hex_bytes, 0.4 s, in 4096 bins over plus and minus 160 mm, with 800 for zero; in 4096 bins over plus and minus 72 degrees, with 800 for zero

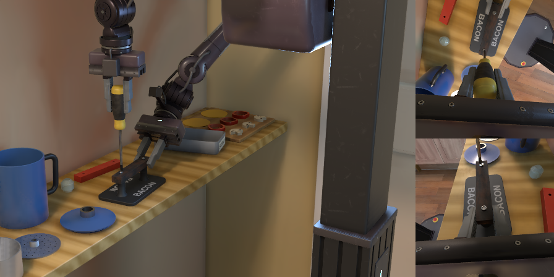R -146 597 1520, -35 56 -75, -91 0 42, 25. L -189 432 1420, 0 100 0, 97 0 -24, 28. Base. Camera 1500, 0 33 94, 100 -1 0

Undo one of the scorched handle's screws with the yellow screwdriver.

800800800800800800FFC7FE7EC7FB7FA7F8D58FF9800800800
